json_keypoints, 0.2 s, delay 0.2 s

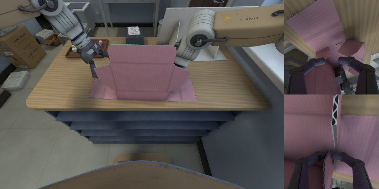R 438 -105 863, -1 20 -98, 0 -98 -20, 0, tips 0 -11 131, 0 6 128. L 472 144 950, -8 -44 -90, 91 -40 12, 30, tips 0 24 130, 0 -23 131. Base. Head 0 54. Camera 99 0 1311, 58 0 -82, 0 -100 0
{"right": {"points": [439.1, -128.8, 980.8, 438.5, -94.8, 865.3, 438.5, -114.3, 861.3], "thumb": [0.0, -10.5, 130.7], "index": [0.0, 5.6, 128.2]}, "left": {"points": [481.8, 196.5, 1057.5, 495.1, 133.7, 953.1, 449.8, 153.9, 947.1], "thumb": [0.0, 24.0, 130.5], "index": [0.0, -22.6, 130.5]}, "base": [0.0, 0.0, 0.000], "head": [-0.001, 0.951]}

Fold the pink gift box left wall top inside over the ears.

{"right": {"points": [438.2, -129.3, 978.0, 437.6, -94.6, 862.6, 437.7, -114.7, 858.4], "thumb": [0.0, 5.5, 116.2], "index": [0.0, -10.4, 122.1]}, "left": {"points": [472.6, 214.5, 1049.7, 488.9, 149.4, 947.1, 439.2, 157.4, 946.5], "thumb": [0.0, 24.5, 130.5], "index": [0.0, -23.4, 129.8]}, "base": [0.0, -0.2, 0.000]}
